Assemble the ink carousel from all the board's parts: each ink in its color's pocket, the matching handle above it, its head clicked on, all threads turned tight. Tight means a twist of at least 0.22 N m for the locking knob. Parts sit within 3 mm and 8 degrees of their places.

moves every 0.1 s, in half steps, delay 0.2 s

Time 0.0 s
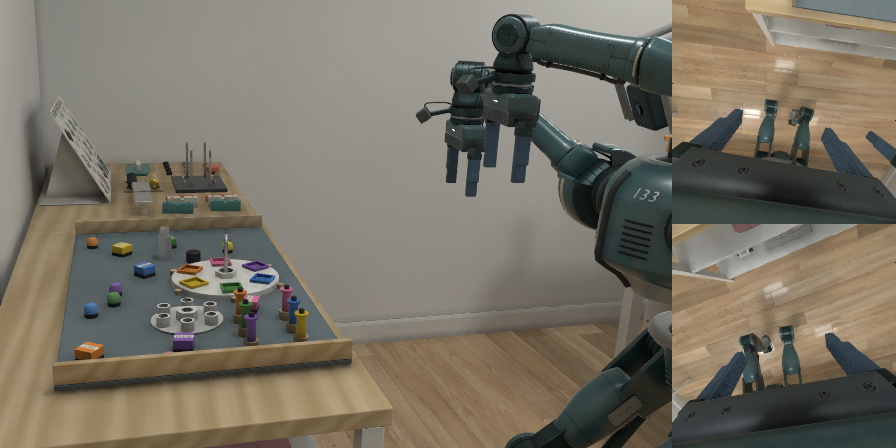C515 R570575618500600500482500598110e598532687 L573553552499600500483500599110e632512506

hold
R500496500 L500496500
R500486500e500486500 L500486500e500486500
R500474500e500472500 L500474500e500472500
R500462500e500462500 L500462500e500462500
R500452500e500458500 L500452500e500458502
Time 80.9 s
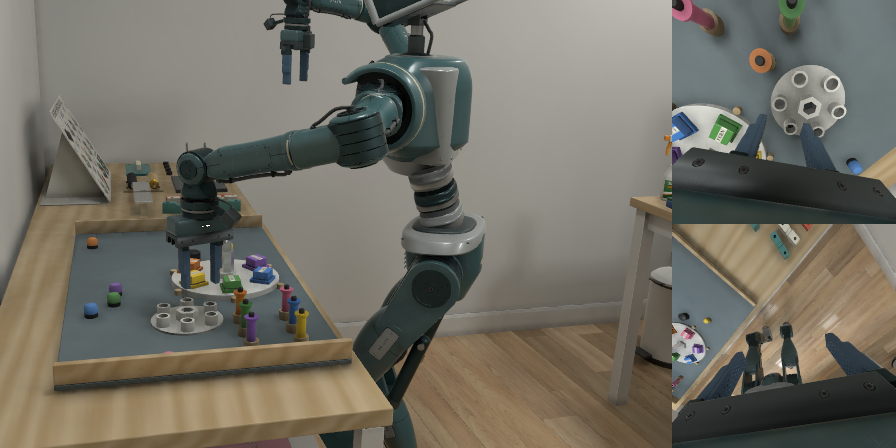C515 R479538747500600500530500595110e536494794 L443615571499600500422500437048e513541550

L491522484498496502500
L497520493
L500512500
hold
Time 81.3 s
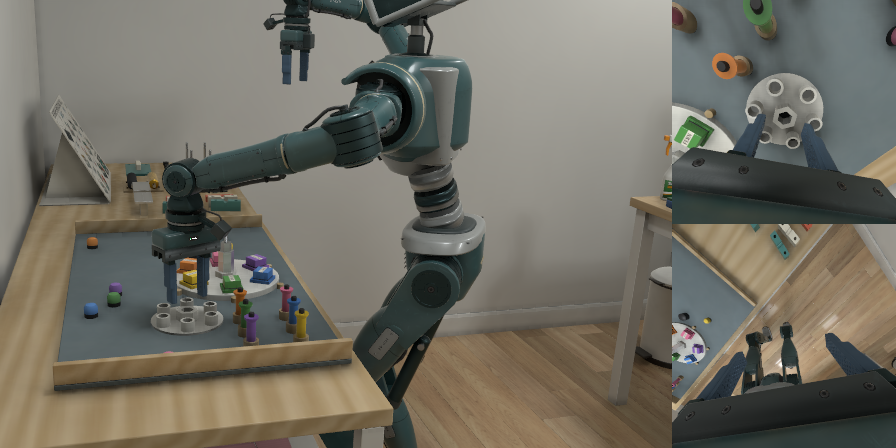C515 R479538747500600500530500595110e536494794 L441619566499600500425499433051e511541550

hold
L500500500
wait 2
L500512500
L500524498
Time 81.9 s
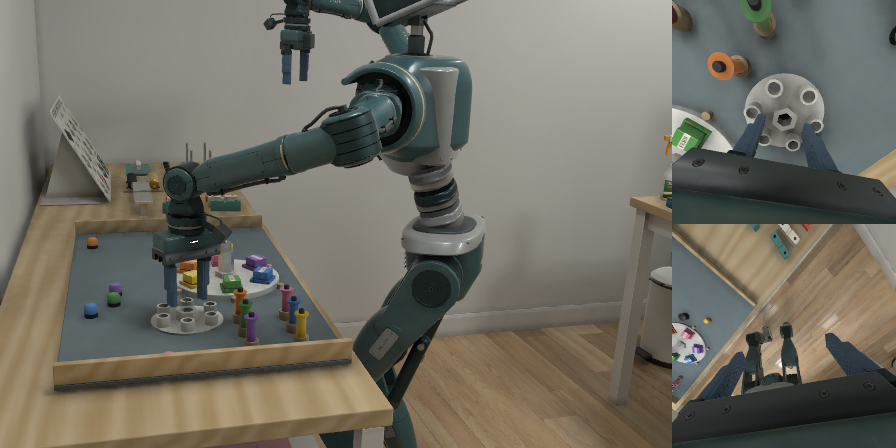C515 R479538747500600500530500595110e536494794 L441619566499600500425499434051e511541550

L500528498
L498526500
L500520502
L500512500
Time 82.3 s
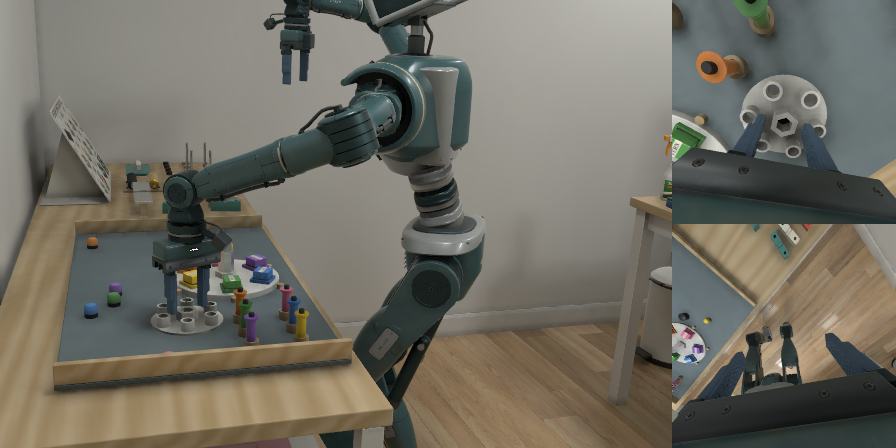C515 R479538747500600500530500595110e536494794 L441624566499600500425499434051e509540551

hold
L500502500
L500500500500500500473
hold
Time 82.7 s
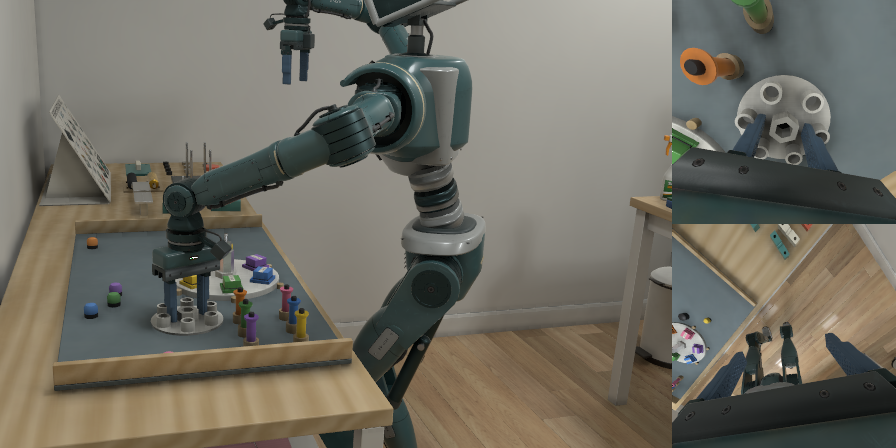C515 R479538747500600500530500595110e536494794 L441627566499600500425499434051e508540551

hold
hold
hold
hold
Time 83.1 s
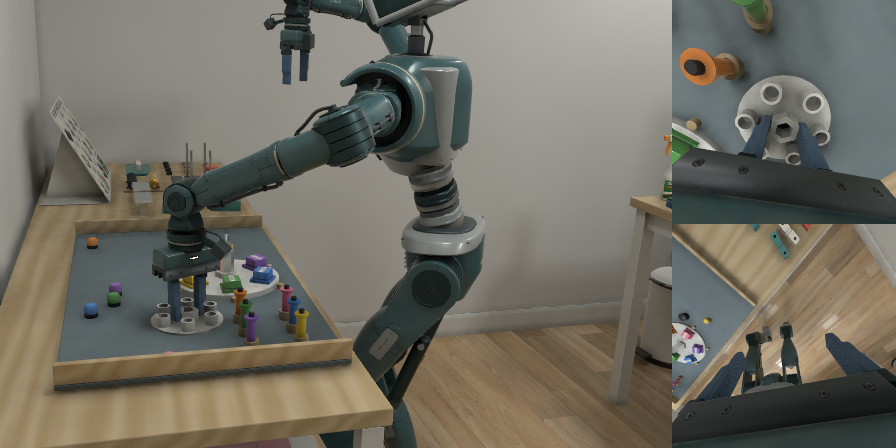C515 R479538747500600500530500595110e536494794 L441627566499600500425499434034e508540551

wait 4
L500488502
L500472502
L501456506
L504444515502498500500
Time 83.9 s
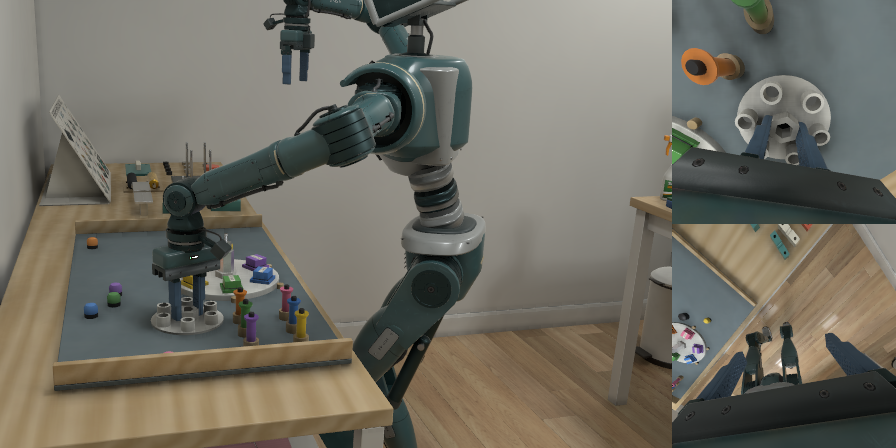C515 R479538747500600500530500595110e536494794 L441625566499600500425499434033e509540551

L507434532e519504497
L510428550500498498500e513508498
L513432567498496498500
L517444580500496500500
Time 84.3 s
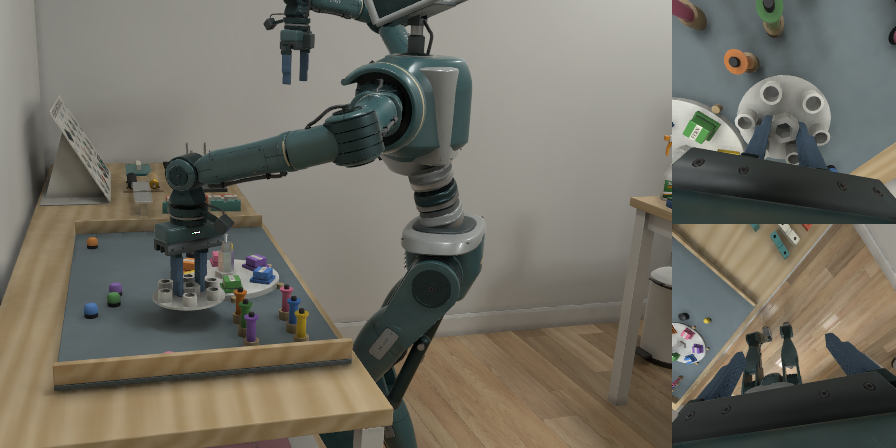C515 R479538747500600500530500595110e536494794 L442612571499600500426499433033e513541550

L519456591500496500500
L520464595500496500500
L520472597500496498500
L522478597502496498500
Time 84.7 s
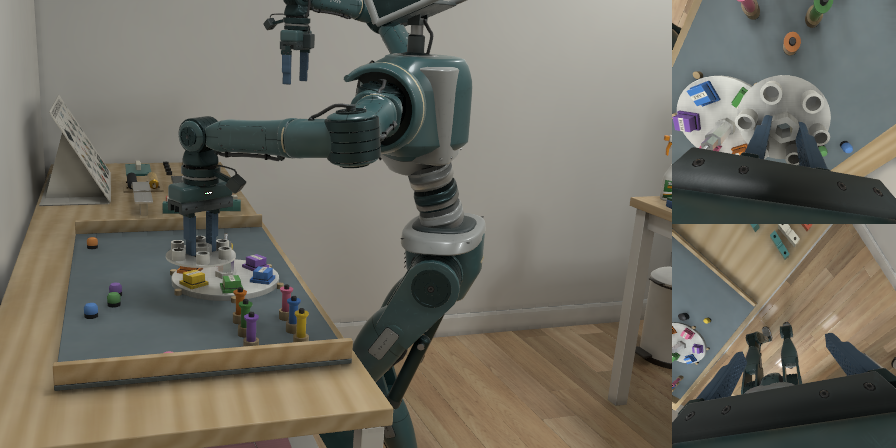C515 R479538747500600500530500595110e536494794 L445600590499600500428499430033e509540551

L521484599502496500500
L520492595500496500500
L514512569
L509532540
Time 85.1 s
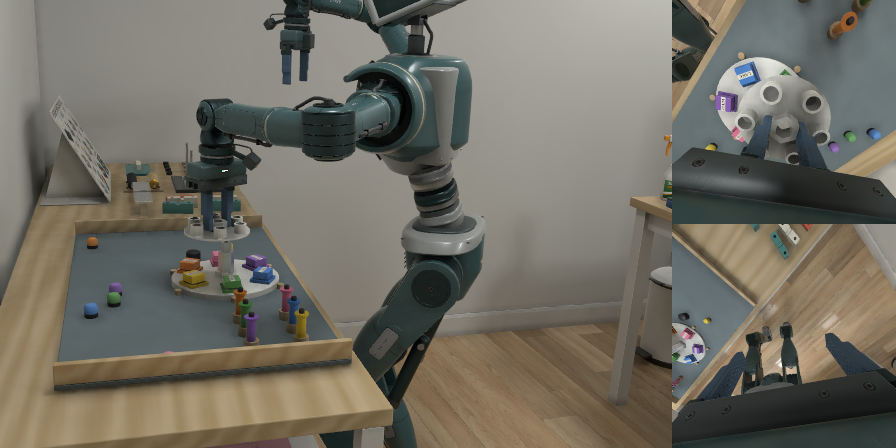C515 R479538747500600500530500595110e536494794 L449596611499600500430499428033e496538555

L505538517
L501530504
L498520500
L500512500
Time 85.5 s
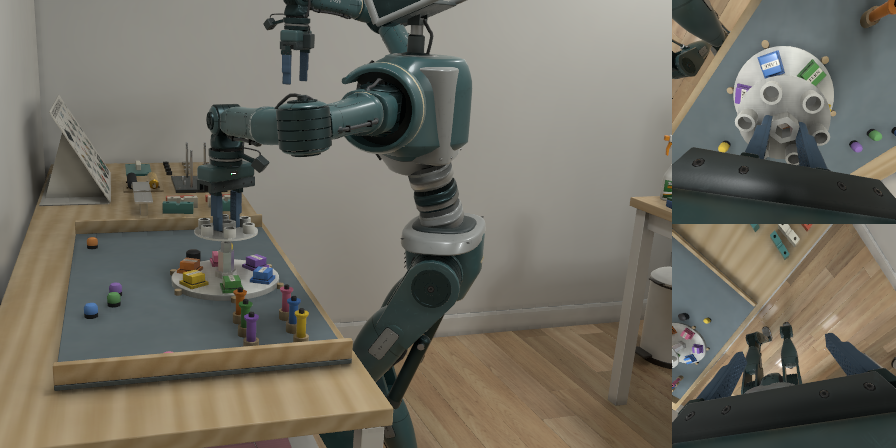C515 R479538747500600500530500595110e536494794 L451602620499600500431499428033e492539557

hold
hold
hold
hold
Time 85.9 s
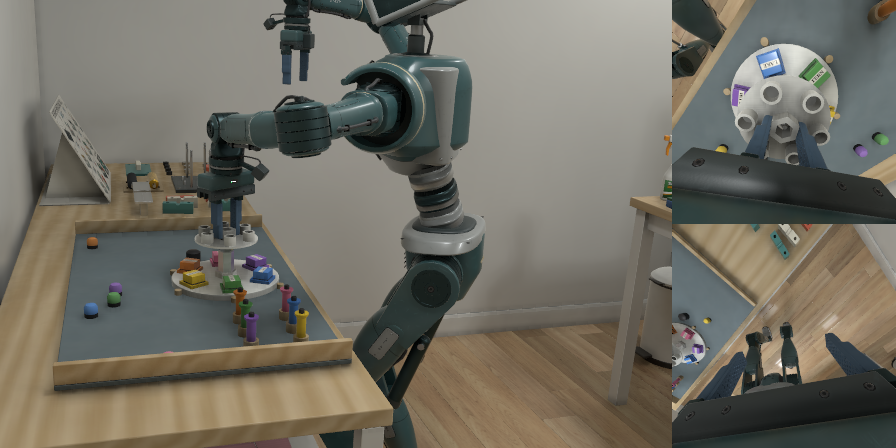C515 R479538747500600500530500595110e536494794 L451604620499600500431499428033e491539557

hold
L498502500
L498504500
L500506500
L500508500
L500510500
L502510500
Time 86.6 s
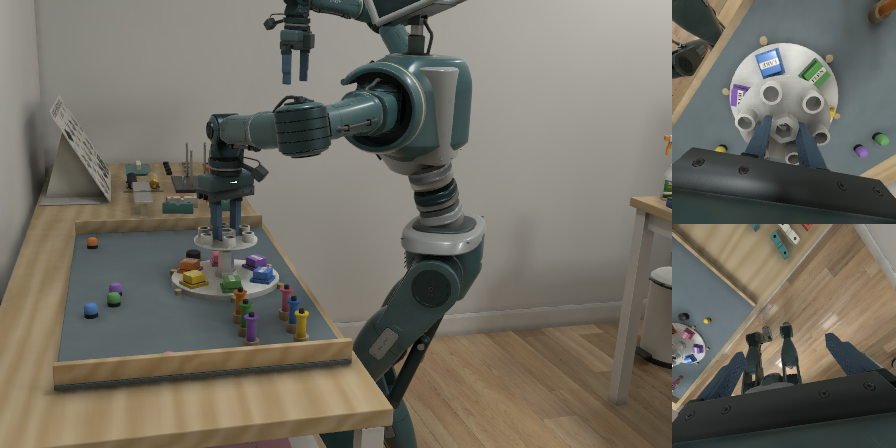C515 R479538747500600500530500595110e536494794 L451605620499600500431499428033e491539557

L500500500
hold
hold
hold
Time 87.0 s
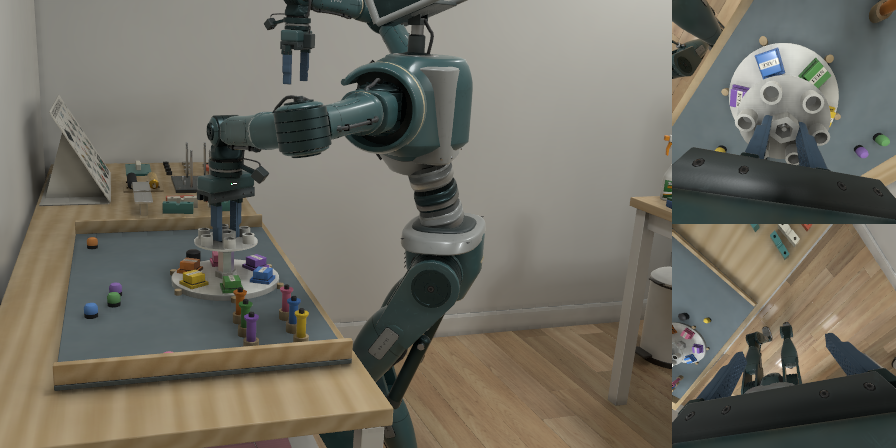C515 R479538747500600500530500595110e536494794 L451605620499600500431499428033e491539557

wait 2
L502500500
L504500501
hold
L502500500
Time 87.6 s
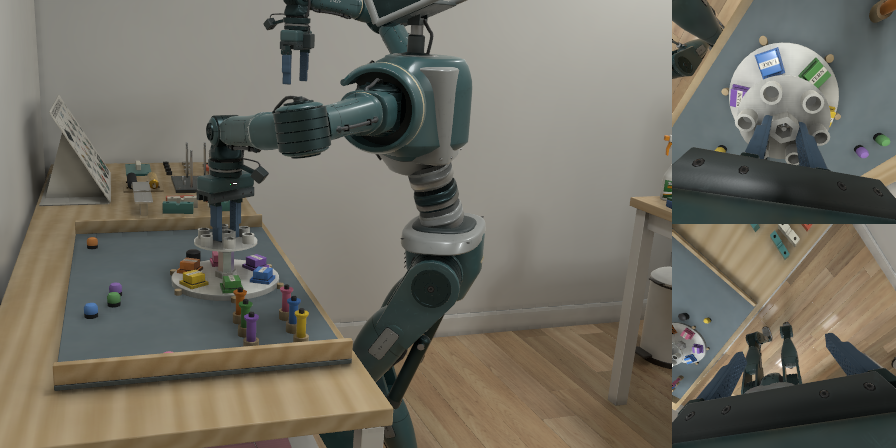C515 R479538747500600500530500595110e536494794 L451605620499600500431499428033e491539557

L502502500
L502504500
L502506500
L500508500
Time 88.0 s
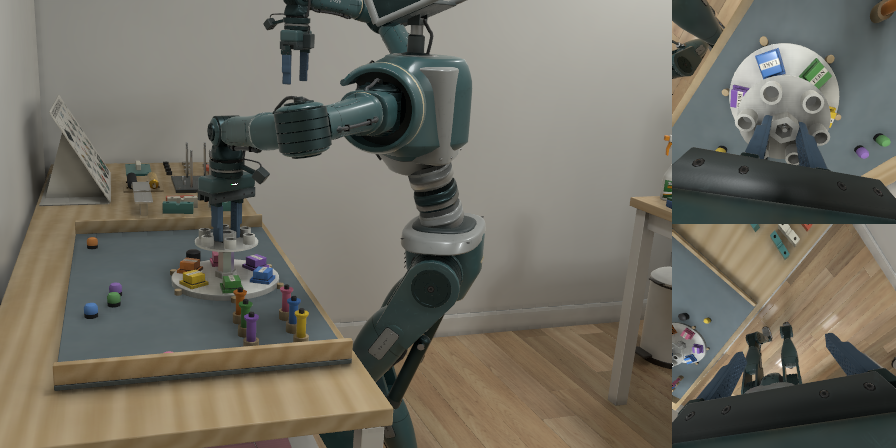C515 R479538747500600500530500595110e536494794 L451606620499600500431499428033e491539557

L500510500
L500508500
L500508500
L502508500
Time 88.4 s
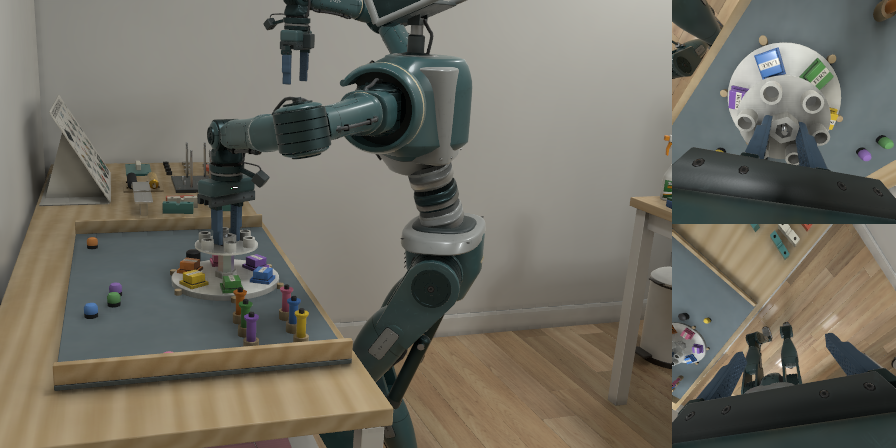C515 R479538747500600500530500595110e536494794 L451608620499600500431499428033e491539557

L502510500
L502510500
hold
L500502500
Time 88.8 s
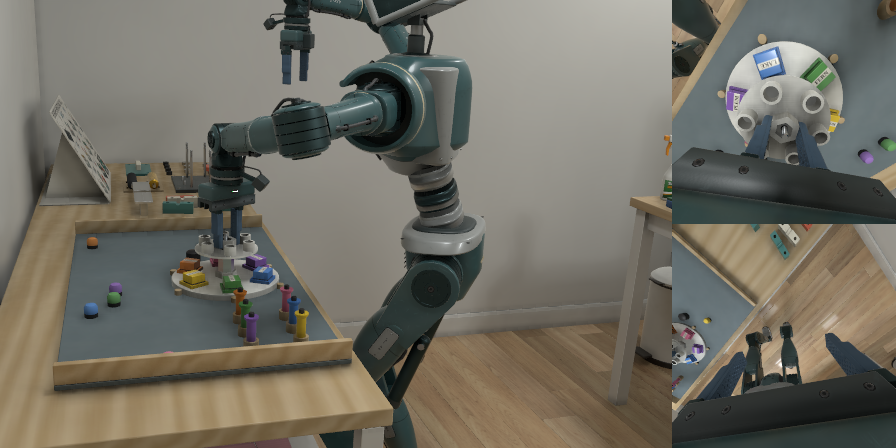C515 R479538747500600500530500595110e536494794 L451610620499600500431499428033e491540557

hold
hold
L502502500500498500510
hold
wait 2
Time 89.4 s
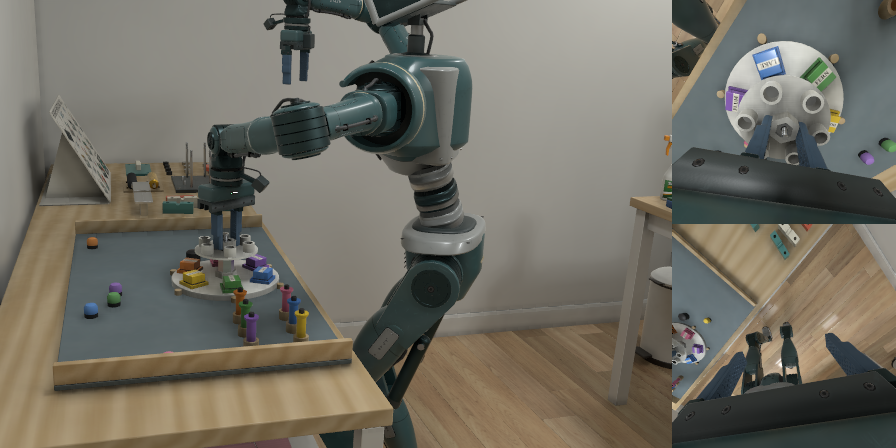C515 R479538747500600500530500595110e536494794 L451610620499600500431499427039e491540557

L498498500
L498486500
L498468500
L497448504
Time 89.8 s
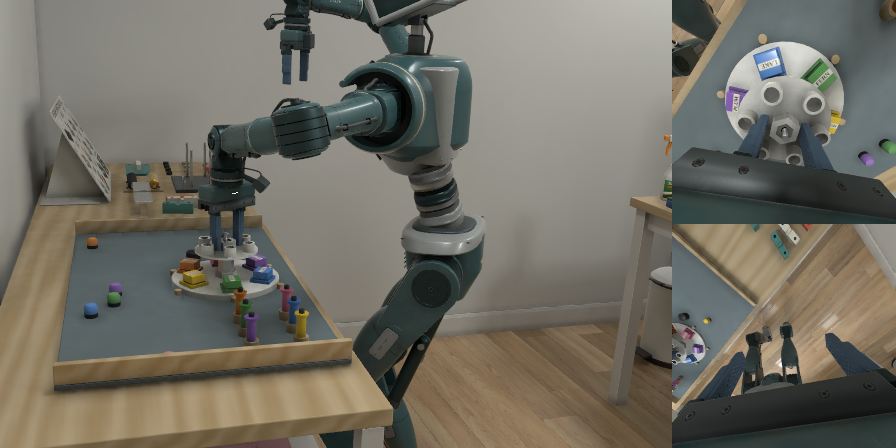C515 R479538747500600500530500595110e536494794 L451609620499600500432499427043e491540557

L492440513500502500503
L471466540
L450500566500500500504
L441520581
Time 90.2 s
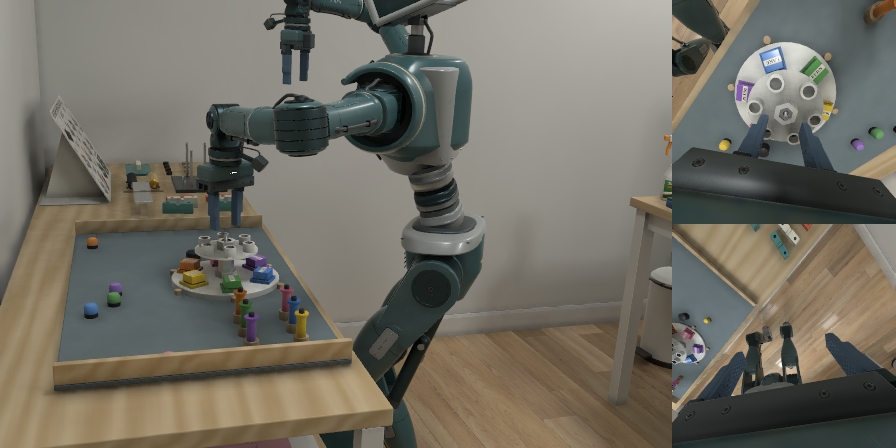C515 R479538746500600500530500595110e536494794 L448599623499600500431499428046e487538559

L439528583e412500574
L441536581e421502580
L447542574
L460550554
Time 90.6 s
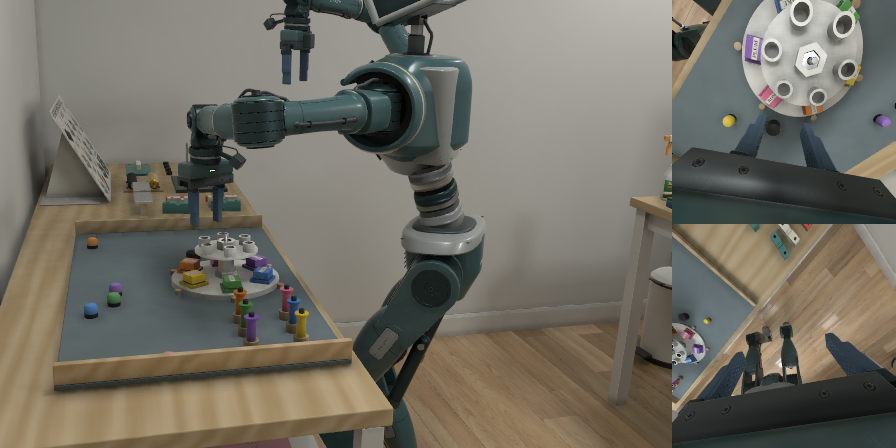C515 R479538747500600500530500595110e536494794 L436604639499600500431499428048e472539570

L476552530
L490546512
L497536504
L500522498
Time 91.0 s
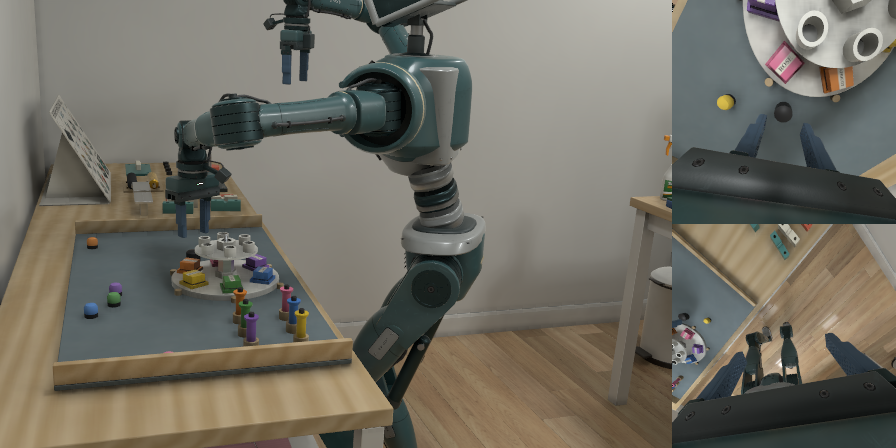C515 R479538747500600500530500595110e536494794 L429615650499600500431500428048e461543584

L500512498
hold
hold
hold
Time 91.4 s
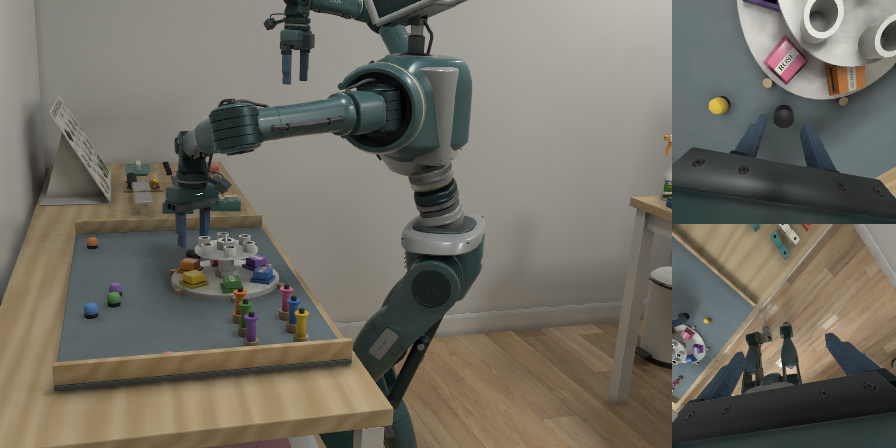C515 R479538747500600500530500595110e536494794 L429619649499600500431500428048e461544584

L500508500
L500518500
L498530500
L498536500
L500532500
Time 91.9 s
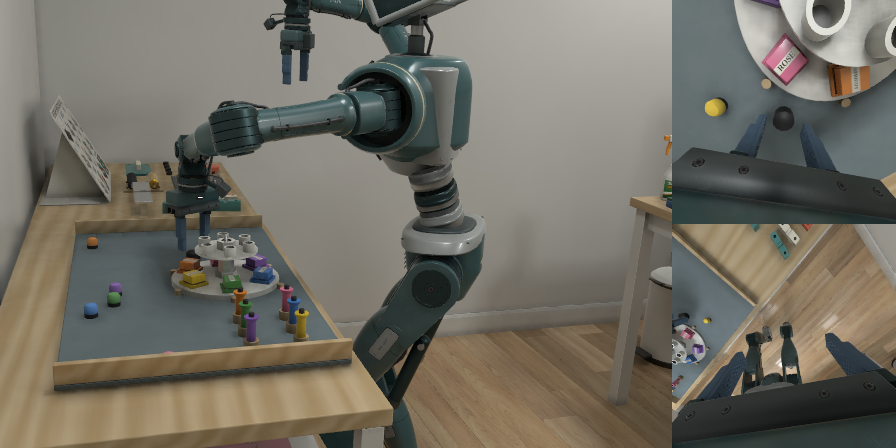C515 R479538747500600500530500595110e536494794 L428622649499600500431499427048e460546585

L500522500
L502514500
L500508500
L500504500
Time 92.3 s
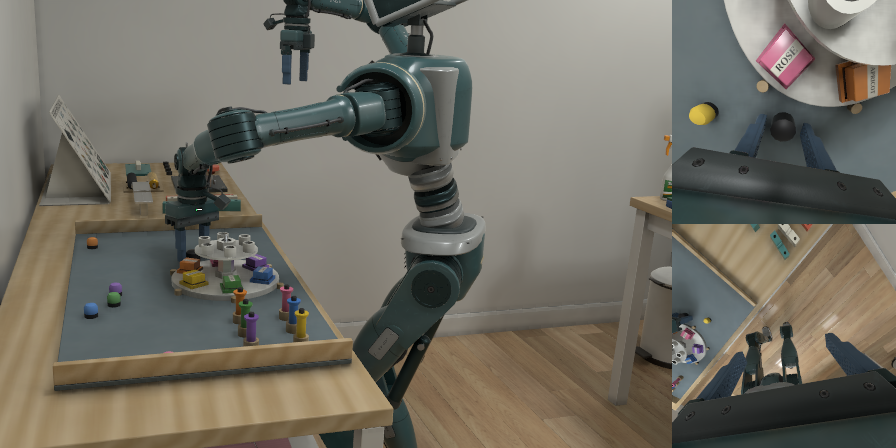C515 R479538747500600500530500595110e536494794 L428627649499600500431499428048e460548585

hold
L500500500500500500474
hold
hold
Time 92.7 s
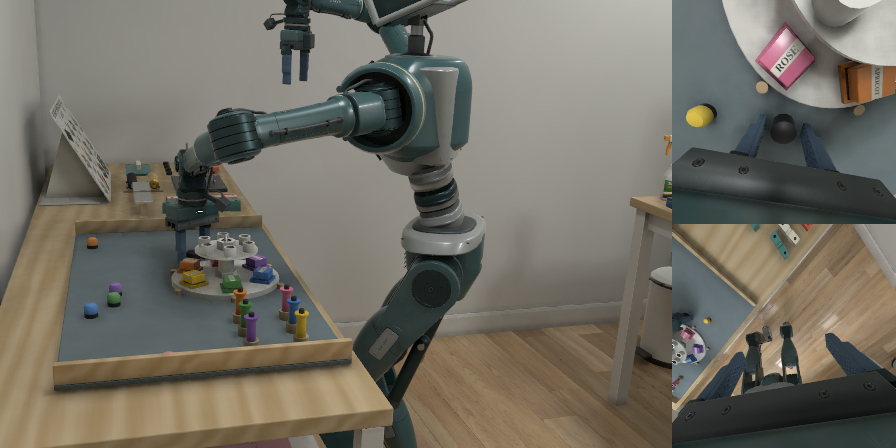C515 R479538747500600500530500595110e536494794 L428628649499600500431499428048e460548586

hold
hold
hold
hold
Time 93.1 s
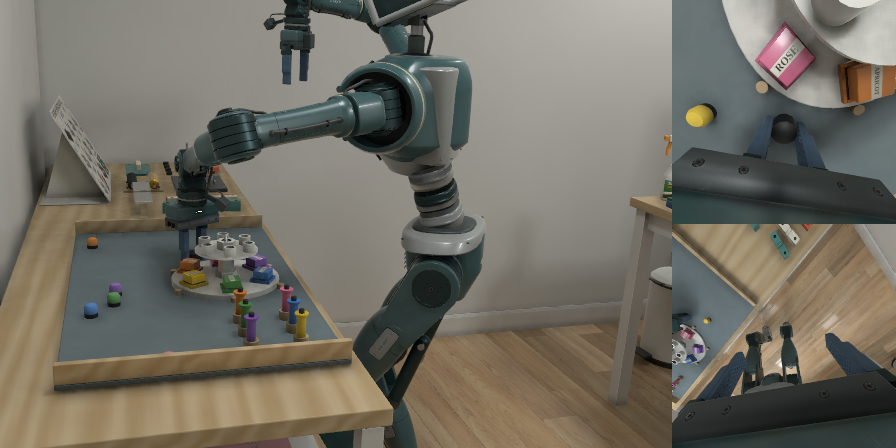C515 R479538747500600500530500595110e536494794 L428628649499600500431499428030e460548586

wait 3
L500488498500498500500
L502472498500494500500
L505456495500490500500
L508444487500484498500
L519436475500476498500e520470467
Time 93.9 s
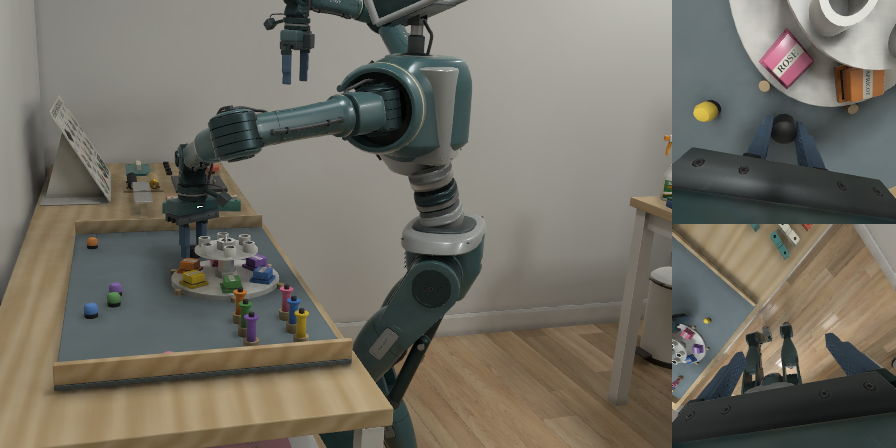C515 R479538747500600500530500595110e536494794 L429623649499600500434499425030e461546584

L527434464500470500500e527468460
L532438457500466500500
L535446453498466500500
L535450449498466500500
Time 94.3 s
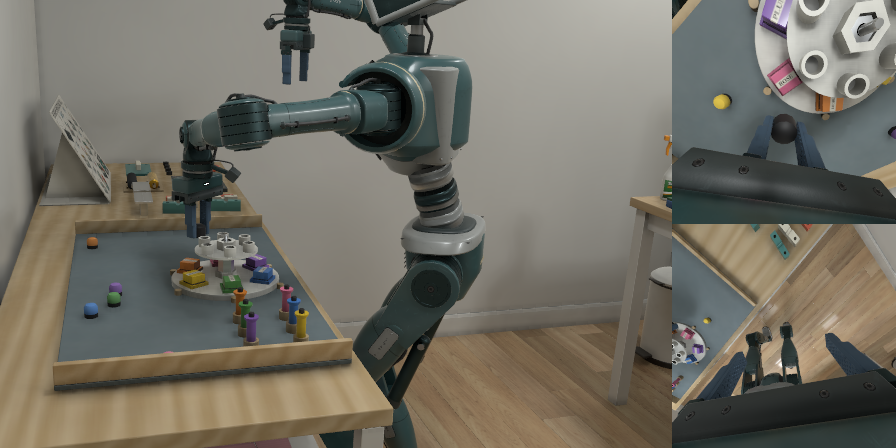C515 R479538747500600500530500595110e536494794 L434609642499600501452500412030e467540575

L538454446500464498500
L543456440500464498500
L545462437500466500500
L540484444498474500500
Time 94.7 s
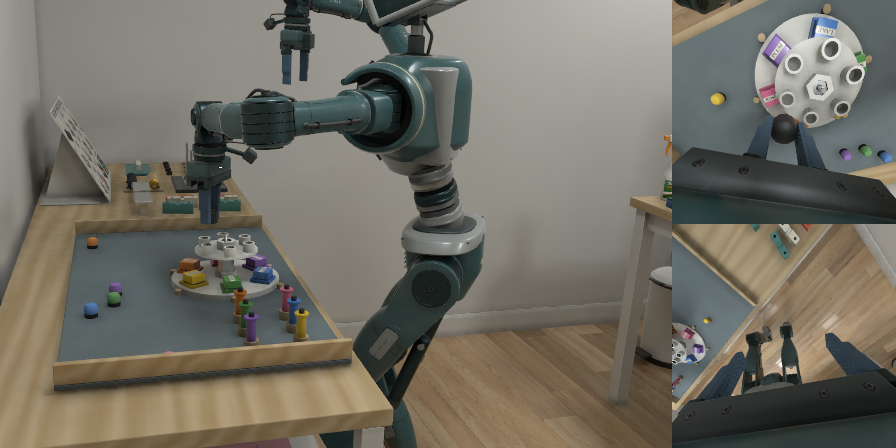C515 R479538747500600500530500595110e536494794 L443598630499600501478500403030e480538564

L532504455498482500500
L519518475500488498500
L508526491500494498500
L500522498
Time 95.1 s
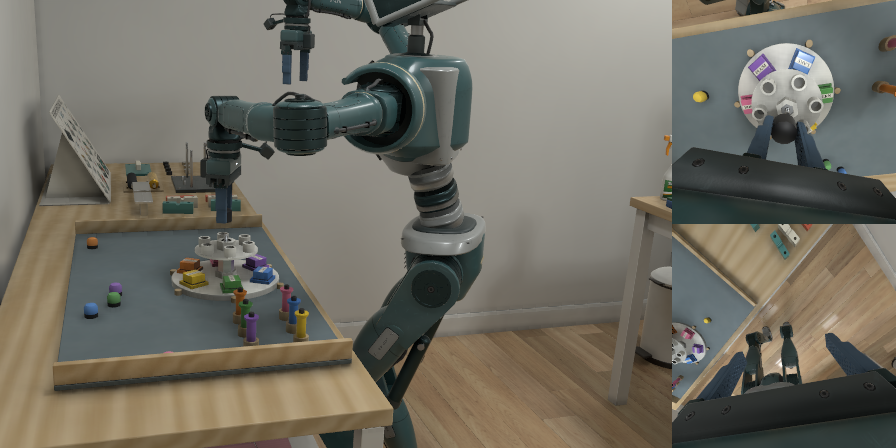C515 R479538747500600500530500595110e536494794 L450597620499600500493500400030e491538557

L500512500
L500504500
hold
hold
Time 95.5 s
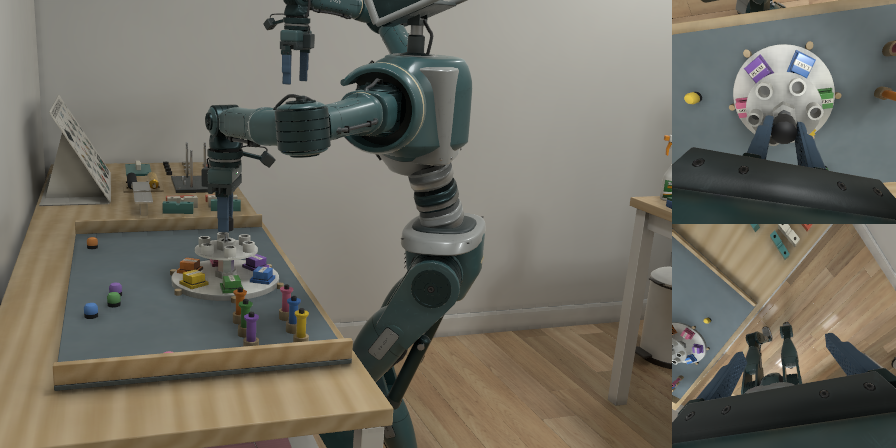C515 R479538747500600500530500595110e536494794 L451601620500600500494500400030e491539557

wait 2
L500502500
L500506500
L500508500
L500508498500500502500
L500510500
L500510500
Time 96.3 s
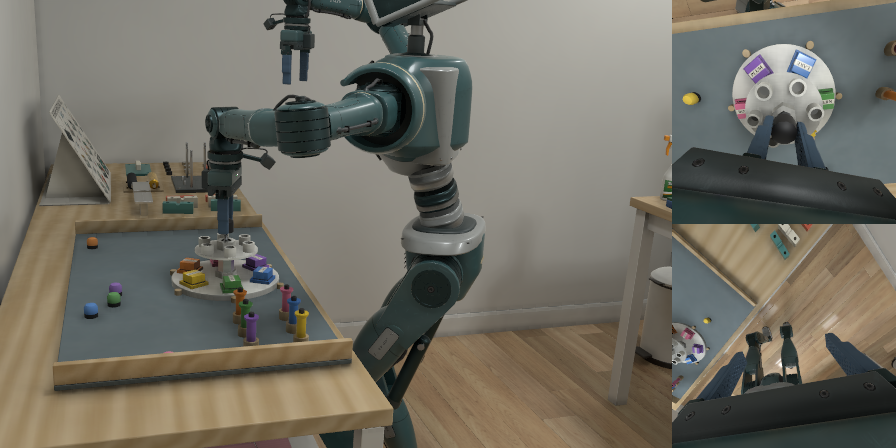C515 R479538747500600500530500595110e536494794 L451602620499600500494500400030e491539557

L498508500
L498508500
L500508500
hold
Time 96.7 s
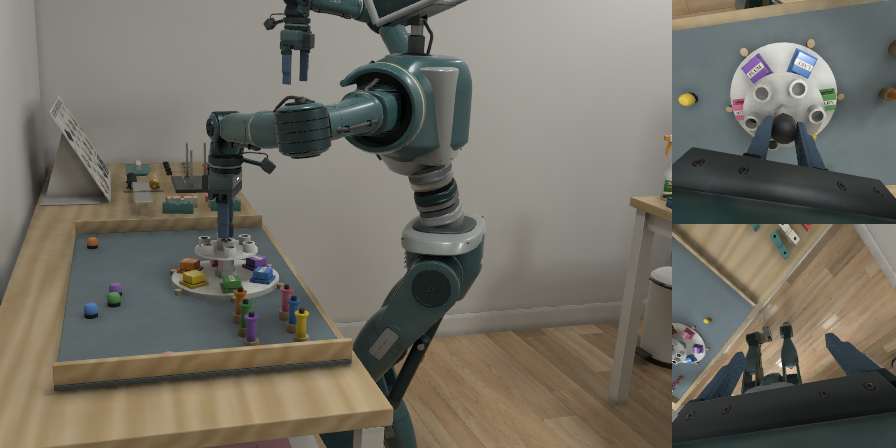C515 R479538747500600500530500595110e536494794 L450604619499600500494500400030e491539557

hold
hold
L498500500500544500508
L498500500500588500500
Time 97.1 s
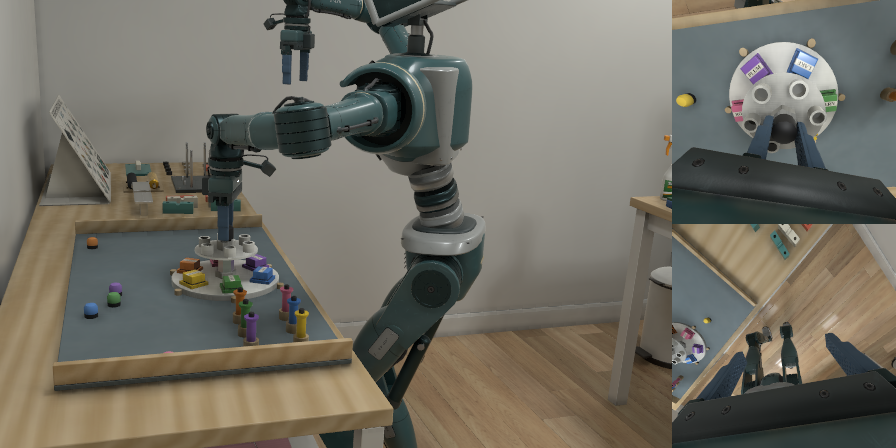C515 R479538747500600500530500595110e536494794 L451605619499600500494500400030e491539557

L498500500500600500500
L498500500500602500500
L498500500500604500500
L498500500500606500500
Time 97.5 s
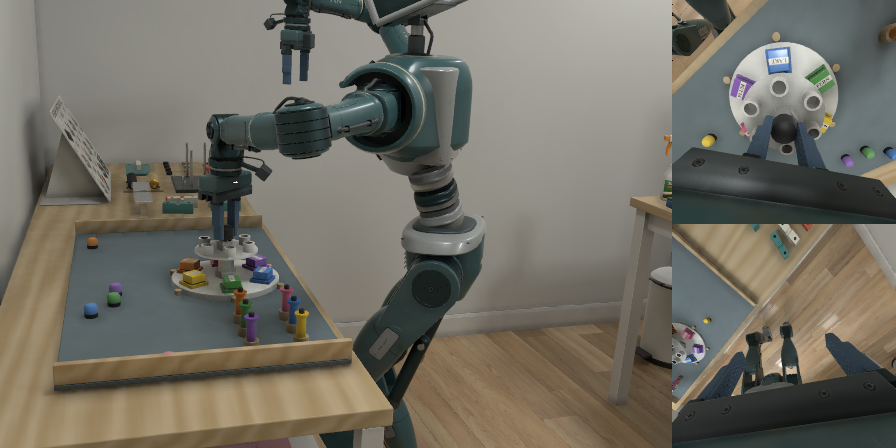C515 R479538747500600500530500595110e536494794 L451605620499600500431499428031e491540557

L498500500500604500500
L498498500498604500500
L498498500498604500500
L498498500500604500500
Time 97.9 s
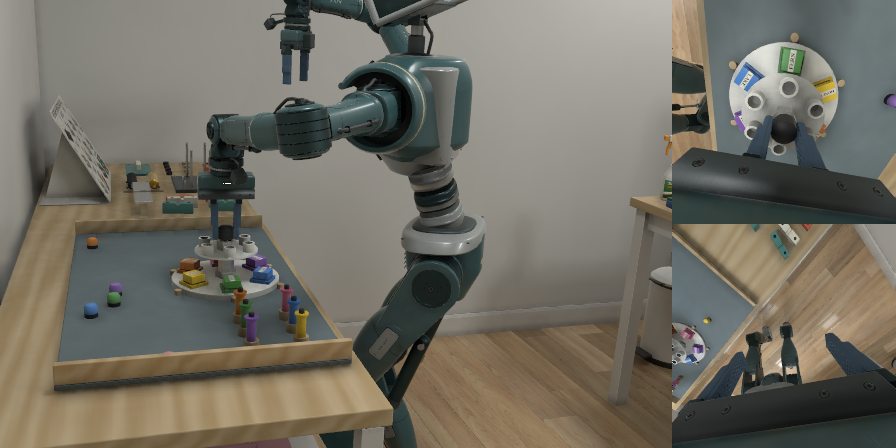C515 R479538747500600500530500595110e536494794 L451605620499600500400499499031e491540557

L498498500500604500500
L498498500500604500500e498494498
L498498500500604500500
L496498499500604500500
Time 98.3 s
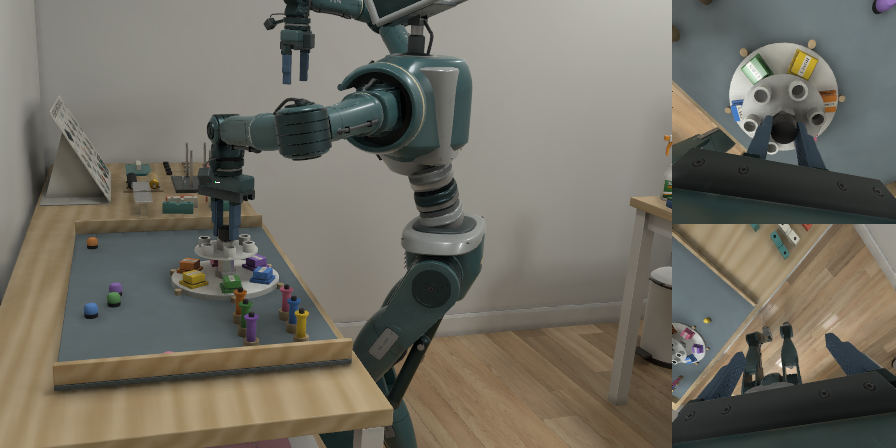C515 R479538747500600500530500595110e536494794 L451605620499600500428499570031e491539557

L496498499498604500500
L496498499498604500500
L496498499500602500500
L496498499500602500500
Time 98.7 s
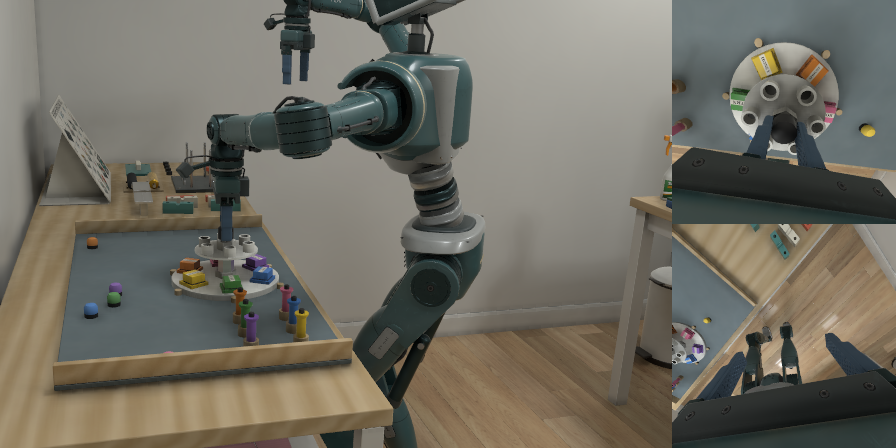C515 R479538747500600500530500595110e536494795 L451605619499600500490500599031e491539557

L496498499500604502500
L496498501500598502500
L496498501500560500500
L498498502500522500500
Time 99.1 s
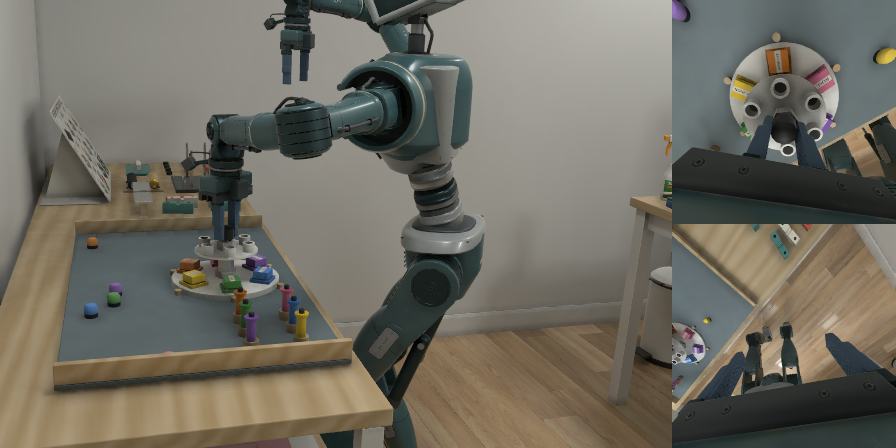C515 R479538747500600500530500595110e536494795 L451605619499600500569501573031e491540557

hold
hold
L500500500500500500500
hold
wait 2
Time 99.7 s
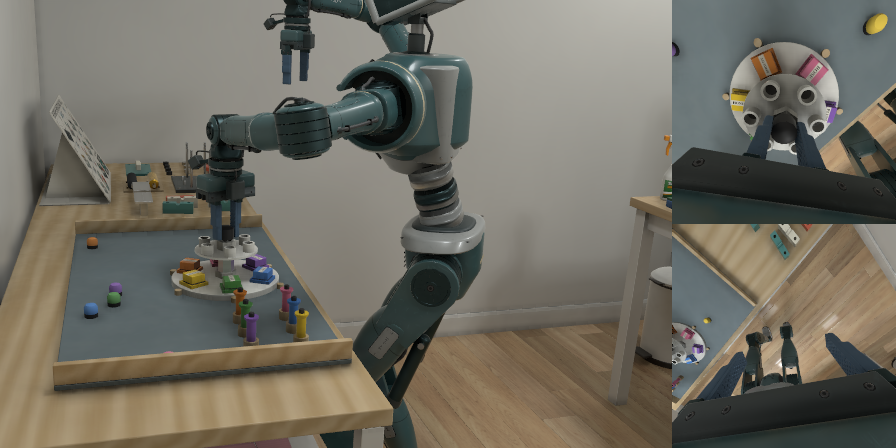C515 R479538747500600500530500595110e536494795 L451605619499600500576501565031e491540557

L500500500500500500510
L500500500500500500508
hold
hold
L500500500500496500500
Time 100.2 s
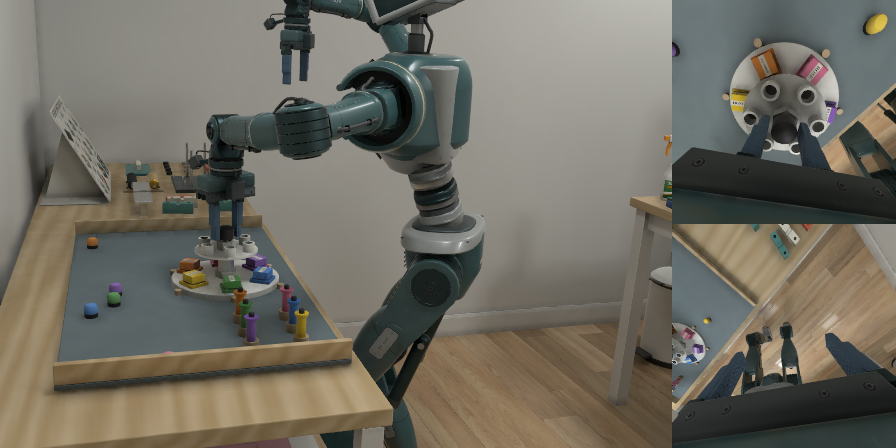C515 R479538747500600500530500595110e536494795 L451605619499600500576501565039e491540557

L498500500500462500500
L498498502500418502500
L500498502500396502500
L500500500500394500500
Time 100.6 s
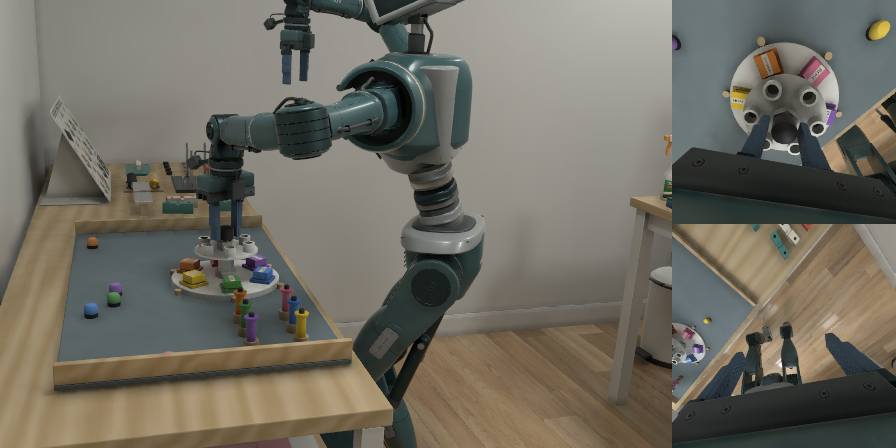C515 R479538747500600500530500595110e536494795 L451605619499600500567501574039e491540557

L498500500502392500500
L500500500502392500500
L500500500500392500500
L500500500500392500500
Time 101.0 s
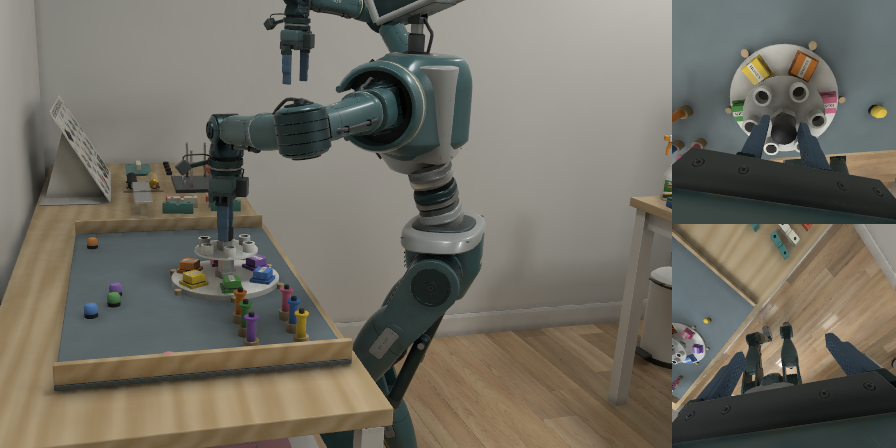C515 R479538747500600500530500595110e536494795 L450605620499600500483500599039e491540557

L500500500500390500500
L500500500500392500500
L500500500500392500500
L500500500500392500500
